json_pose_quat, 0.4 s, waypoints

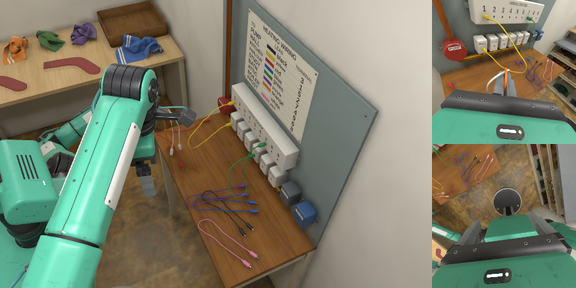R 348 5 1533, 0 0 -100, 0 -100 0, 110. L 394 675 1046, 86 -37 -36, -40 -92 -1, 3. Base. Camera 417 -467 2110, 10 66 -74, 99 -16 -1
{"right": {"position": [0.348, 0.005, 1.533], "rotation": [0.001, 1.000, 0.000, -0.001], "gripper": 0.110}, "left": {"position": [0.394, 0.675, 1.046], "rotation": [0.113, 0.807, -0.170, 0.555], "gripper": 0.003}, "base": [0.000, 0.000, 0.000]}

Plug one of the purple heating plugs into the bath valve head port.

{"left": {"position": [0.401, 0.677, 1.045], "rotation": [0.114, 0.807, -0.171, 0.554], "gripper": 0.000}}
